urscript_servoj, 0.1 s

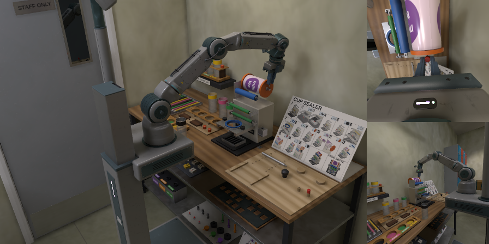R joints 7 50 -9 51 19 83 -106, 713 -84 1110, 0 21 -98, 100 0 0, 13. Torso joints 589. Base. Camera -618 -1255 1785, 49 75 -46, 82 -57 -7
servoj([0.1304, 0.8740, -0.1563, 0.8862, 0.3274, 1.4446, -1.8531])
rq_move(226)
set_torso([0.589])
set_base([0.000, 0.000, 0.0000])

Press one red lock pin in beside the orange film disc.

servoj([0.1280, 0.8723, -0.1560, 0.8929, 0.3276, 1.4395, -1.8517])
rq_move(255)
set_base([0.000, 0.000, 0.0002])
